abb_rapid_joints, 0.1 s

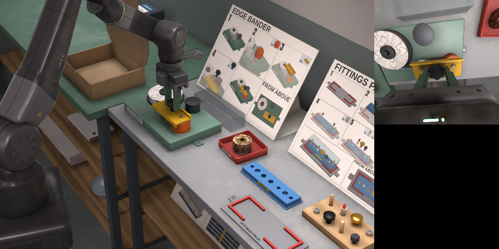R joints -38 49 77 1 55 22, 535 289 104, -1 0 -100, 27 -96 0, 40. Torso joints 478. Base. Camera 149 -1275 1095, 22 80 -55, 96 -28 -2
MoveAbsJ [-37.8,48.8,76.9,0.6,54.8,21.6], vmax, fine, tool0;
g_MoveTo 40.0;
Set_torso [477.8];
Set_base [0.0,0.0,0.0];

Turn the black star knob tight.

MoveAbsJ [-37.9,48.9,76.9,0.2,54.4,49.0], vmax, fine, tool0;
g_MoveTo 30.0;
Set_base [0.0,0.1,0.0];
